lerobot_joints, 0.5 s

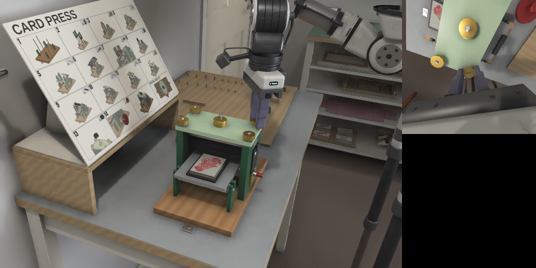R joints 5 109 -83 112 -69 89 74, 499 357 183, 0 -1 -100, 56 -83 0, 25. Torso joints 618. Base. Camera 357 1095 550, 30 -82 -48, -93 -37 4
{"j1.pos": 4.8, "j2.pos": 109.3, "j3.pos": -83.2, "j4.pos": 112.1, "j5.pos": -69.4, "j6.pos": 89.2, "j7.pos": 73.9, "grip.pos": 23, "t1.pos": 618.4, "forward.pos": 0.0, "left.pos": 0.0, "turn_left.pos": 0.0}

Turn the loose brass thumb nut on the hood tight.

{"j1.pos": 4.9, "j2.pos": 108.6, "j3.pos": -82.8, "j4.pos": 112.2, "j5.pos": -69.6, "j6.pos": 89.6, "j7.pos": 124.7, "grip.pos": 11, "t1.pos": 618.0, "forward.pos": -0.1, "left.pos": -0.1, "turn_left.pos": 0.0}
